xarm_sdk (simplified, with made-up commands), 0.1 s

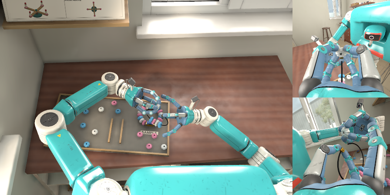R 389 74 199, -18 92 35, 39 40 -83, 6, tips 0 -9 123, 75 0 122, 0 10 123, -75 0 122. L 406 106 238, -53 -85 2, -62 40 67, 20, tips 0 17 123, 17 0 123, 0 -17 123, -17 0 122. Base. Camera -138 196 1080, 57 -5 -82, -3 -100 4
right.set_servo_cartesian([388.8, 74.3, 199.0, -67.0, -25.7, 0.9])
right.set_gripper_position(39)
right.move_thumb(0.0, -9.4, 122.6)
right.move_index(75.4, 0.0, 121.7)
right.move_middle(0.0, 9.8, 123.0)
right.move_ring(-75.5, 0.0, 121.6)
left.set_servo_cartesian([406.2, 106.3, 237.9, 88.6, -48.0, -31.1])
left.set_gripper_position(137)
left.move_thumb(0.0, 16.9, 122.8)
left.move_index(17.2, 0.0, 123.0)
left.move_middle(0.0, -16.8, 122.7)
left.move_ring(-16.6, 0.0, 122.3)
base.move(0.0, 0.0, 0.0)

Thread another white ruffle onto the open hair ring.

right.set_servo_cartesian([388.9, 74.4, 199.5, -66.9, -25.7, 0.9])
right.set_gripper_position(0)
right.move_thumb(0.0, -3.0, 119.3)
right.move_index(74.8, 0.0, 121.7)
right.move_middle(0.0, 0.6, 118.4)
right.move_ring(-75.0, 0.0, 122.1)
left.set_servo_cartesian([401.6, 96.5, 221.8, 86.5, -48.2, -29.5])
left.set_gripper_position(38)
left.move_thumb(0.0, 12.9, 121.3)
left.move_index(10.9, 0.0, 120.7)
left.move_middle(0.0, -10.8, 119.5)
left.move_ring(-10.4, 0.0, 119.7)
